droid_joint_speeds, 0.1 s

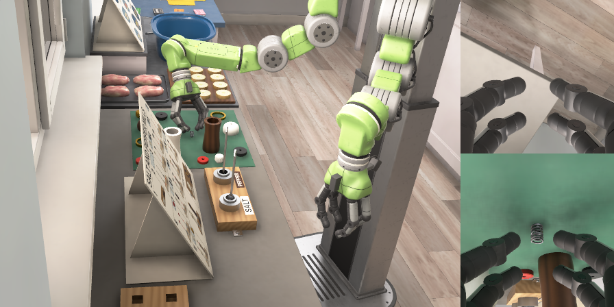R joints 23 -9 52 51 159 142 -75, 459 -214 40, -5 60 -80, -100 -7 1, 29, tips 18 -22 147, 18 22 147, -18 23 147, -18 -23 147. L joints 45 -10 78 49 109 160 -10, 384 501 178, 0 0 -100, -26 97 0, 21, tips 18 18 147, 18 -18 147, -18 -18 146, -18 18 147. Torso joints 712. Base. Camera 994 1253 887, -36 -78 -51, -92 37 8

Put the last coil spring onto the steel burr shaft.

[-0.04, -0.02, -0.07, 0.04, 0.09, -0.12, 0.09, 0.77, 0.000, 0.000, 0.000, 0.000, 0.000, 0.000, 0.000, 0.000, 0.000, 0.000, 0.000, 0.000, 0.00, 0.00, 0.00, 0.00, 0.00, 0.00, 0.00, 0.83, 0.000, 0.000, 0.000, 0.000, 0.000, 0.000, 0.000, 0.000, 0.000, 0.000, 0.000, 0.000, 0.000, 0.000, 0.000, 0.00]
